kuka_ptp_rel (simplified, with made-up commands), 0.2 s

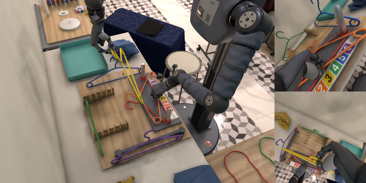R joints 101 15 -100 65 108 -83 62, 577 -18 464, -59 24 -77, 77 -10 -62, 4, tips 15 36 124, 24 54 125, 7 55 124, -10 43 56, -22 42 51. L joints 35 26 -103 101 -10 -62 86, 328 12 52, 0 0 -100, -92 40 0, 3, tips 15 -37 124, 23 -56 125, 6 -55 125, -10 -41 58, -21 -41 53. Torso joints 921. Base. Camera 752 750 1111, -23 -59 -77, -93 37 0

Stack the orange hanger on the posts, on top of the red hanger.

R: GRIP(0.0)
L: PTP_REL {A1 -0.68, A2 1.44, A3 0.33, A4 3.41, A5 -4.29, A6 -1.90, A7 0.82}
L: GRIP(0.0)
L: SET_ring({ring_x -0.4, ring_y -0.5, ring_z -1.0})
L: SET_little({little_x -0.2, little_y -0.6, little_z -1.1})
